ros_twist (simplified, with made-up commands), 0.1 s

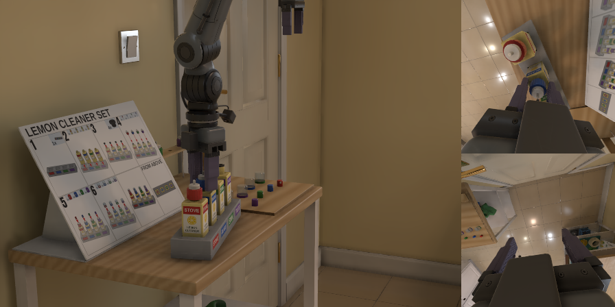R 348 -394 410, 0 0 -100, 0 -100 0, 94. L 201 542 131, 0 0 -100, 91 -41 0, 40. Base. Camera -477 1834 505, 42 -88 -21, -90 -43 -1

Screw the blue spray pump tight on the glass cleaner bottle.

right_twist: {linear: {x: 0.000, y: 0.000, z: 0.000}, angular: {x: 0.00, y: 0.00, z: 0.00}}
right_gripper: {position: 0.094}
left_twist: {linear: {x: -0.003, y: 0.002, z: 0.000}, angular: {x: 0.00, y: 0.00, z: 0.00}}
left_gripper: {position: 0.013}
cmd_vel: {linear: {x: 0.000, y: 0.000}, angular: {z: 0.00}}
